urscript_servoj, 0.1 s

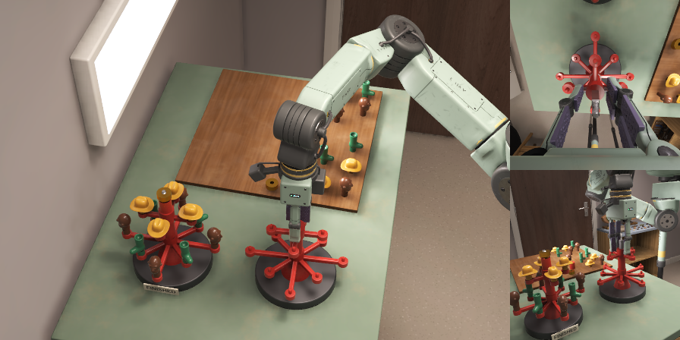R joints 24 115 -75 101 -62 98 71, 609 248 160, 0 0 -100, 21 -98 0, 39. Torso joints 618. Base. Camera 300 1208 1320, 26 -65 -71, -93 -36 -2
servoj([0.4150, 2.0073, -1.3103, 1.7697, -1.0895, 1.7179, 1.2372])
rq_move(172)
set_torso([0.618])
set_base([0.000, 0.000, 0.0000])

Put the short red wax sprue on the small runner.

servoj([0.4130, 2.0099, -1.3086, 1.7582, -1.0880, 1.7238, 1.2298])
